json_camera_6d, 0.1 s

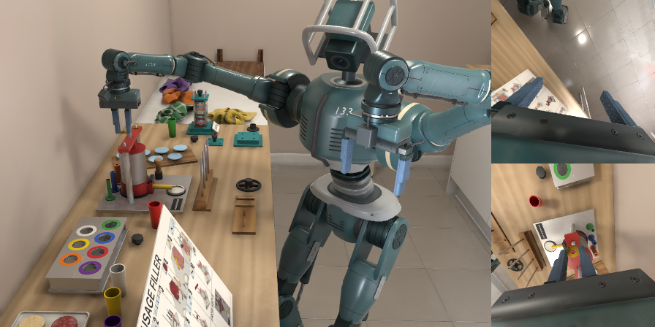R -368 -104 1496, -1 90 44, -100 -2 2, 22. L 243 26 957, -1 90 43, 68 32 -66, 110. Base. Camera 826, 1 -90 -43
{"right": {"position": [-0.368, -0.104, 1.496], "rotation": [-0.027, 0.438, -0.899, -1.000, -0.017, 0.022], "gripper": 0.022}, "left": {"position": [0.243, 0.026, 0.957], "rotation": [0.735, -0.291, 0.612, 0.678, 0.324, -0.660], "gripper": 0.110}, "base": [0.000, 0.000, 0.000]}

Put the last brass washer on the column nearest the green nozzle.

{"right": {"position": [-0.369, -0.098, 1.500], "rotation": [-0.027, 0.438, -0.899, -1.000, -0.017, 0.022], "gripper": 0.000}, "left": {"position": [0.243, 0.026, 0.957], "rotation": [0.735, -0.291, 0.612, 0.678, 0.324, -0.660], "gripper": 0.110}, "base": [0.000, 0.000, 0.000]}
